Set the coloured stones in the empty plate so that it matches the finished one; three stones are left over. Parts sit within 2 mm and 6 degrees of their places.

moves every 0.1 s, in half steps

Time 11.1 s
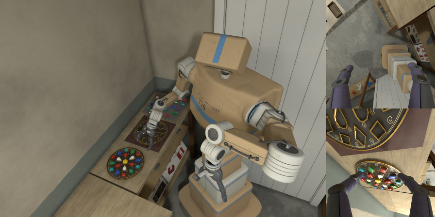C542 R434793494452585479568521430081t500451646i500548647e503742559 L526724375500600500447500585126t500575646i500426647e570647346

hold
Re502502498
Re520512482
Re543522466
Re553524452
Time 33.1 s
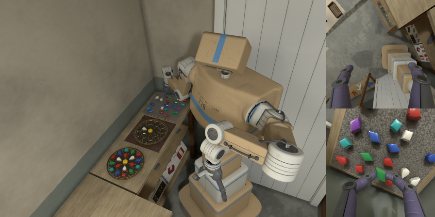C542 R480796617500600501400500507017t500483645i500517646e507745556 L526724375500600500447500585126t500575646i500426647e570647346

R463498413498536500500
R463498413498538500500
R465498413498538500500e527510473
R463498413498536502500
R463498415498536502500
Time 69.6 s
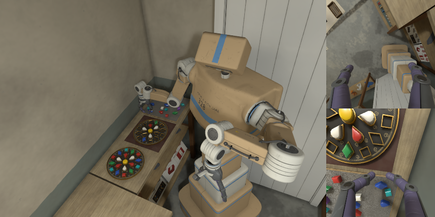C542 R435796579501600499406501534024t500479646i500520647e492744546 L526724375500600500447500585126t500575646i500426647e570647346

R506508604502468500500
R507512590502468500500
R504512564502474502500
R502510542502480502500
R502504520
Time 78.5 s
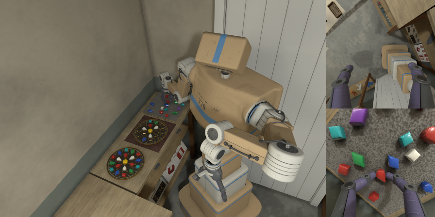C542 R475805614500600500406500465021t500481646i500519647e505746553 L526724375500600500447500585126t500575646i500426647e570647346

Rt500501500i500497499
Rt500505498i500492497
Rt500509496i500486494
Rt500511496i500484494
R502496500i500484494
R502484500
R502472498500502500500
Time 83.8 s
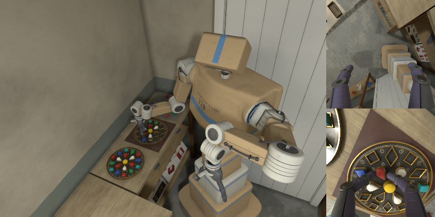C542 R431802529500600500498500600027t500478646i500522647e495747534 L526724375500600500447500585126t500575646i500426647e570647346

R510458517i500499500
R520468536t500503499i500494498
R532484555t500499500i500499500
R542492574t500503500i500495499
R547496584t500500501i500502501
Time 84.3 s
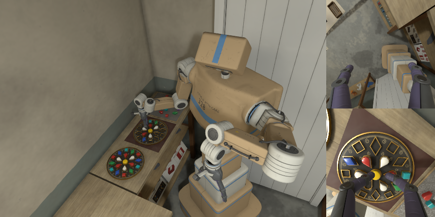C542 R437796540500600500497500600024t500478645i500519646e501747542 L526724375500600500447500585126t500575646i500426647e570647346

R551498591e539500530
R551498591
R551498591
R551498591
R551498591
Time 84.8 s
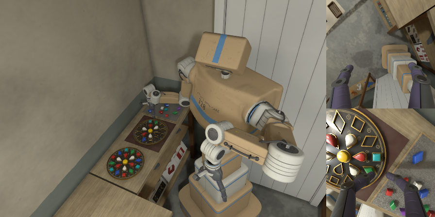C542 R451796566500600499498501600025t500479646i500520647e511748547 L526724375500600500447500585126t500575646i500426647e570647346

R549498590
R549500590502498498500
R549500590
R551502589
R549504590
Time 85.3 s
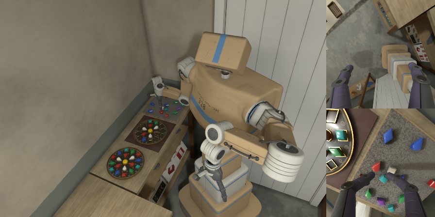C542 R464796590500600499497501600025t500479646i500520647e513747549 L526724375500600500447500585126t500575646i500426647e570647346

R544510582
R539514568
R529514551
R520512534
R510506517
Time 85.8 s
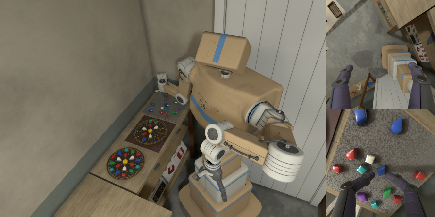C542 R472800604500600499497501600025t500479646i500520647e508746552 L526724375500600500447500585126t500575646i500426647e570647346

R505500506
hold
hold
R502510498500500502500
R500522496
R500522496
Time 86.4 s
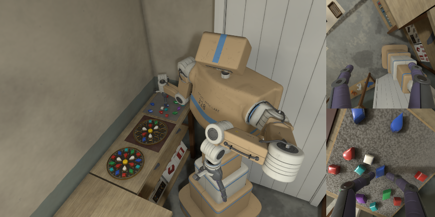C542 R472802604500600499497501600025t500479646i500520647e507746550 L526724375500600500447500585126t500575646i500426647e570647346

R502516498t500505500i500495500
R502508500
R502502500t500505500i500495500
Rt500502499i500497499
Rt500506498i500491497
Rt500510496i500485494
Rt500511495i500484493
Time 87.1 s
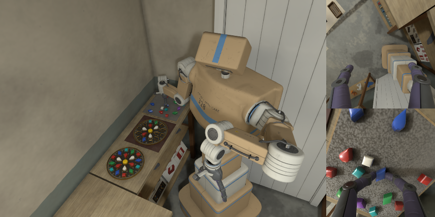C542 R472806604500600500497500600017t500483646i500517646e506747549 L526724375500600500447500585126t500575646i500426647e570647346

R502496500t500512495i500483493
R502486500t500511496
R502472500
R497462494500496500500
R492456485500490500500
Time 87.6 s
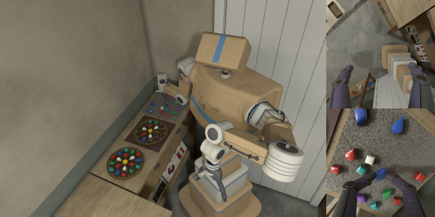C542 R471801603500600500496500600017t500483646i500517646e508746551 L526724375500600500447500585126t500575646i500426647e570647346

R482466462500484500500
R472480439500480500500
R465492417500478500500
R464496403498478500500
R469498395498478502500
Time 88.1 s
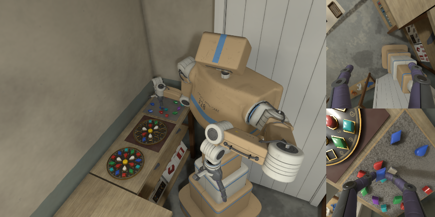C542 R463796583501600501476500597017t500483646i500517646e514748548 L526724375500600500447500585126t500575646i500426647e570647346

R475498392498478502500
R485496393498480500500
R493496388498480500500e529500493
R503498387498478500500e532500497
R509500393498478500500
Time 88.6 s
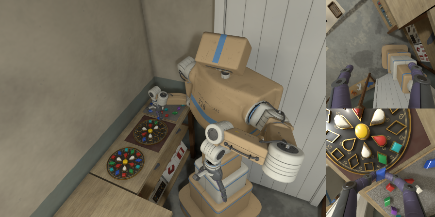C542 R460796557500600501460499592017t500483646i500517646e522748545 L526724375500600500447500585126t500575646i500426647e570647346

R516504400498478500500
R518508418498480500500
R516512440498482500500
R512512461498486500500
R506506481
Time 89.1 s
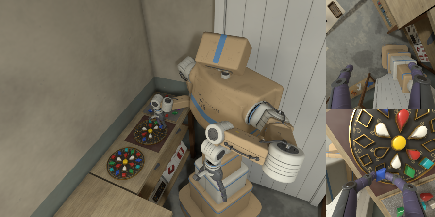C542 R464799537501600501444500583017t500483646i500517646e528748543 L526724375500600500447500585126t500575646i500426647e570647346

R502500496498498500500
hold
hold
hold
hold
R502508502
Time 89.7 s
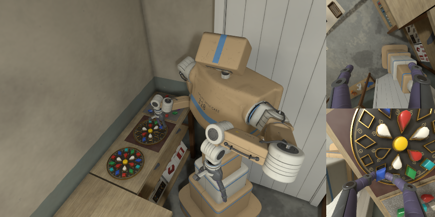C542 R464799537501600500444501583017t500483646i500517646e528748543 L526724375500600500447500585126t500575646i500426647e570647346

R502520502
R502522500
R502518500t500508497i500488496
R502510502t500503499i500496499
R502504502t500499500i500501500
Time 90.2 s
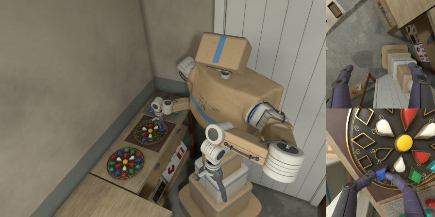C542 R464804537501600500444501583017t500483646i500517646e529749539 L526724375500600500447500585126t500575646i500426647e570647346

R500500502t500497500i500503500
Rt500496500i500503500
hold
Ri500502500
R502496502t500499500
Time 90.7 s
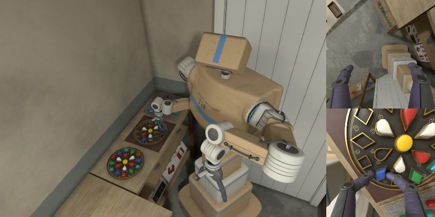C542 R464805537501600500444500583026t500479646i500521647e529749539 L526724375500600500447500585126t500575646i500426647e570647346

R502486502
R502474502
R501462508
R500458520500502500500t500501500i500498500
R502468544i500499500
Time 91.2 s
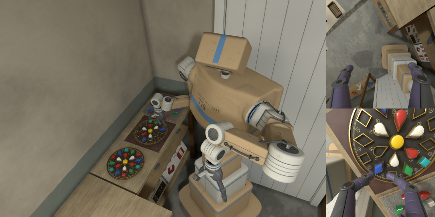C542 R464797540500600500445500583026t500479646i500521647e528748544 L526724375500600500447500585126t500575646i500426647e570647346

R505484568500502500500
R511494589500502500500
R516498603500504500500
R527498608
R535498609
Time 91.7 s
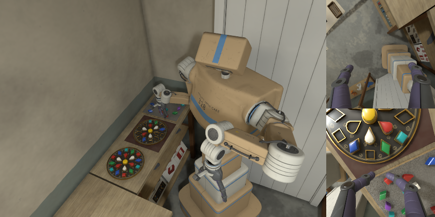C542 R468796564500600499447501585025t500479646i500520647e528748542 L526724375500600500447500585126t500575646i500426647e570647346

R547498604502502500500
R556500601502504500500
R568500592502504500500
R575500585
R586502578502504498500
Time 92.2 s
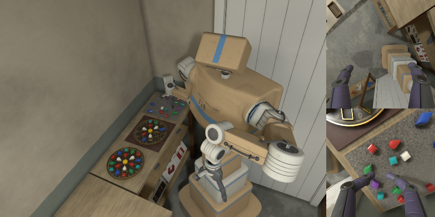C542 R482796586499600499449501586025t500479646i500520647e526749542 L526724375500600500447500585126t500575646i500426647e570647346

R590506571
R586510560
R577514546502502498500
R557516530502504498500
R540514520
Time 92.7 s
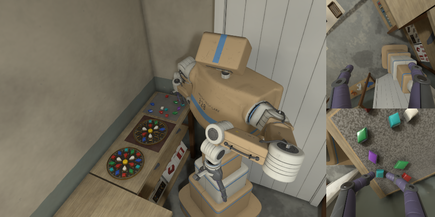C542 R503800600500600499451501587025t500479646i500520647e525749542 L526724375500600500447500585126t500575646i500426647e570647346

R521508510
hold
hold
hold
R502510500502500500500
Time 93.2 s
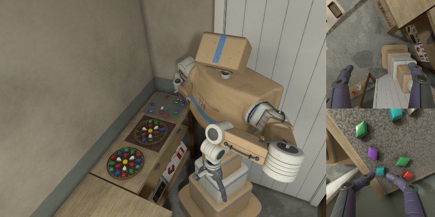C542 R504801601501600500451501587025t500479646i500520647e525749542 L526724375500600500447500585126t500575646i500426647e570647346

R502522498
R500522498502500502500
R500518500t500505500i500495500
R502510502
Rt500505500i500495500
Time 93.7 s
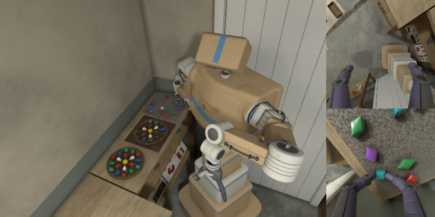C542 R504805601500600501451499587019t500483646i500518647e521750539 L526724375500600500447500585126t500575646i500426647e570647346

R502500500t500501499i500498499
Rt500504498i500492497
Rt500508496i500486494
Rt500511496i500484493
R502496502
R502486500i500485494
R500472500500498500500
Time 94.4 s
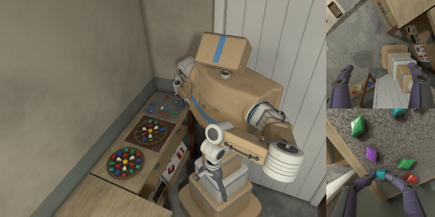C542 R504805601500600501451499587016t500484645i500516646e522750539 L526724375500600500447500585126t500575646i500426647e570647346

R494462499500496500500
R485458493500492500500e530492519
R462466482498488500500
R441480470498484500500
R419490456498484500500
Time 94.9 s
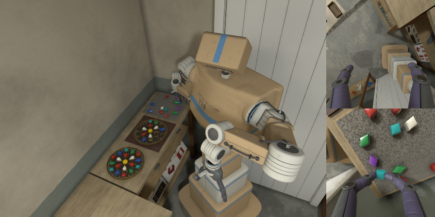C542 R497797597501600501444500583016t500484645i500516646e528748543 L526724375500600500447500585126t500575646i500426647e570647346

R410496445500482502500
R411498435500482502500
R416498426498482502500
R425496419498482502500
R431496411498482502500
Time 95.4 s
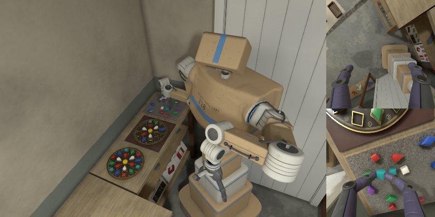C542 R474796579501600501431500573016t500484645i500516646e526749542 L526724375500600500447500585126t500575646i500426647e570647346

R442498403498484502500
R454498400498484502500
R465498393498482502500
R475496392498482500500
R487496389498482500500
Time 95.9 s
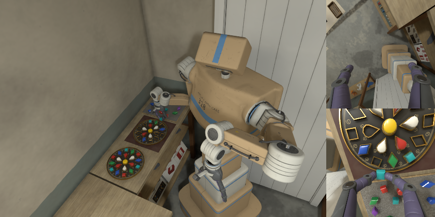C542 R463796555501600501422500562016t500484645i500516646e526748542 L526724375500600500447500585126t500575646i500426647e570647346

R495498388498482502500
R504504399496484502500
R509508413496484500500
R507512435498486500500
R506510459498488500500
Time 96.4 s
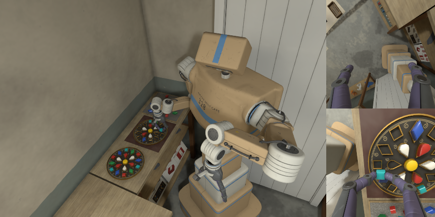C542 R463798528501600501413500549016t500484645i500516646e527748543 L526724375500600500447500585126t500575646i500426647e570647346

R504506479
hold
hold
hold
hold
